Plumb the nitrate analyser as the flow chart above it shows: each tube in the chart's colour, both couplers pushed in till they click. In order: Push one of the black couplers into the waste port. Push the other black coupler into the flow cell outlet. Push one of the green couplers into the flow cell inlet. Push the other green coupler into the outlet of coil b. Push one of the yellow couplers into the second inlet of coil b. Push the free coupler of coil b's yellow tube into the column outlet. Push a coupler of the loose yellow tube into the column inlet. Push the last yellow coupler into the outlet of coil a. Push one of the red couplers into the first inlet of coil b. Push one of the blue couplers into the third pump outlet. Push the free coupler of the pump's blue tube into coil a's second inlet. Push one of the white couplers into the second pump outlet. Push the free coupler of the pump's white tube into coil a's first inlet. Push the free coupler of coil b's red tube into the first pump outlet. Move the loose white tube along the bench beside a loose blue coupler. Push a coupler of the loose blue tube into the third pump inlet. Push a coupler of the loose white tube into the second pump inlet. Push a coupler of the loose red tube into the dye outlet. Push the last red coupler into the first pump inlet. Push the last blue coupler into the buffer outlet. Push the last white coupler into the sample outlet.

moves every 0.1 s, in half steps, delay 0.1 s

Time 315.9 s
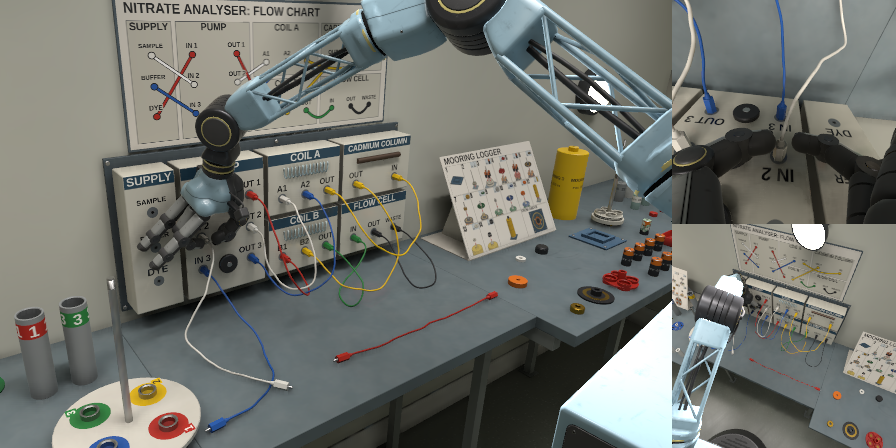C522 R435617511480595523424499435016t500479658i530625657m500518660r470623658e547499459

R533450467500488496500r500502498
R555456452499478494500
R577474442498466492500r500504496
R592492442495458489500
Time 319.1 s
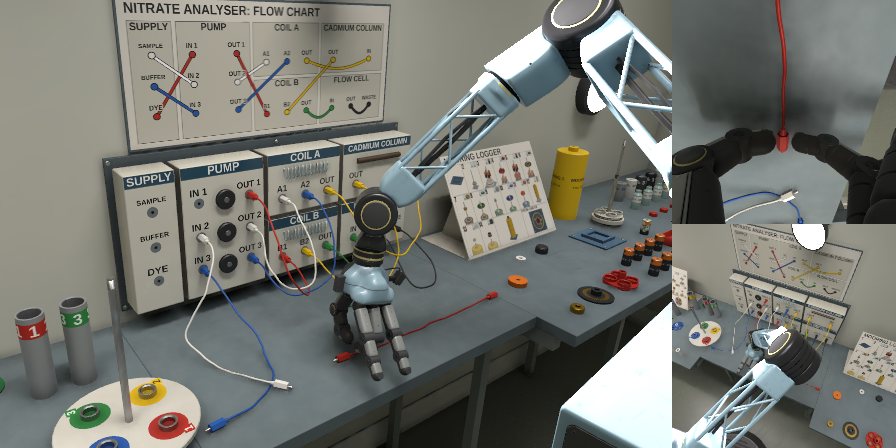C522 R510661483488598486552494415016t500479658i530625657m500518660r470622660e599510489

R502526499
R500510500501498502500
hold
R502504499500500500500
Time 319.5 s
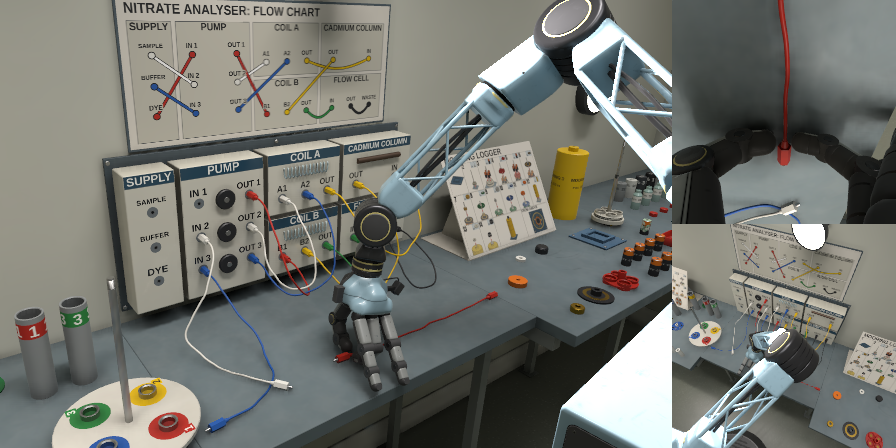C522 R510664483487598486552495415015t500479657i530625657m500518660r470622660e598512490

hold
hold
Rt500501501m500498500r500503497
Rt500504501m500495500
hold
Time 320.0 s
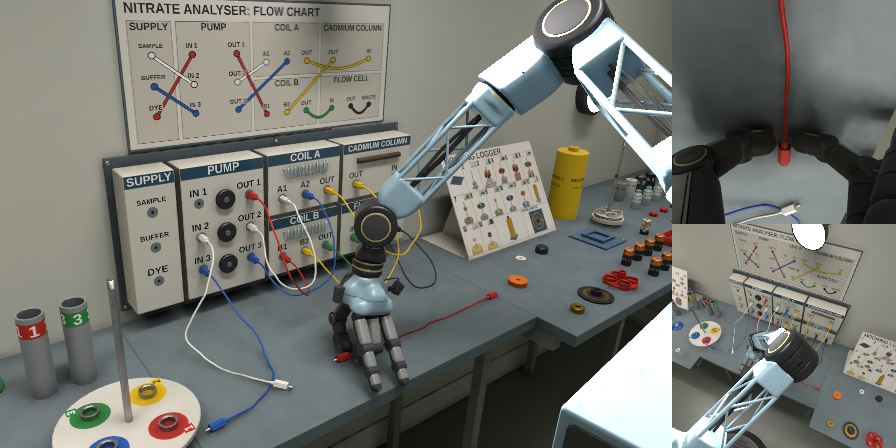C522 R510664483487598487552495415014t500480657i530625657m500517660r470621660e598511490

Rt500504501m500495500
Rt500503501m500495500
Rt500503501m500495500
Rt500503501m500495500
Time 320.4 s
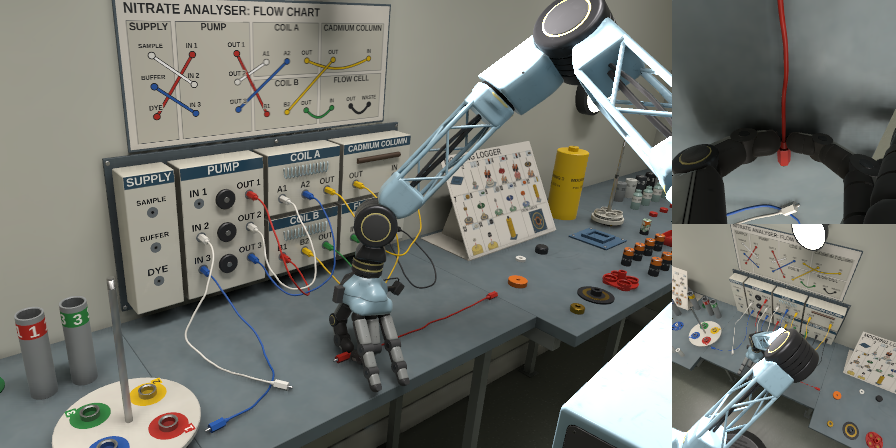C522 R510664483488598487552495415003t500485657i530625657m500511660r470621660e598511490

Rt500503501m500498500
Rt500502499i500499501m500495497r500503497
Ri500498502m500494497r500502498
Rt500502499i500497502r500501499
